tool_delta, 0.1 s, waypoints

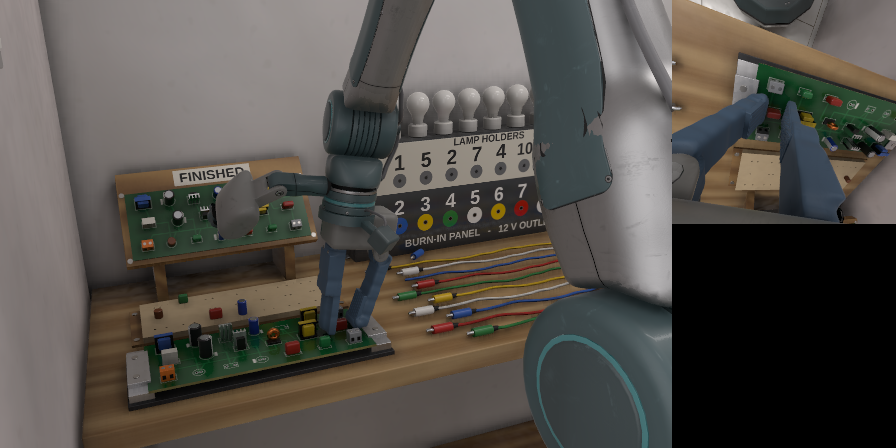R -16 363 703, -16 99 -6, -93 -17 -32, 21. Base. Camera 398, -1 32 95, 100 3 0

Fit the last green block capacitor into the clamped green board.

R495509485500500500500 B500500500
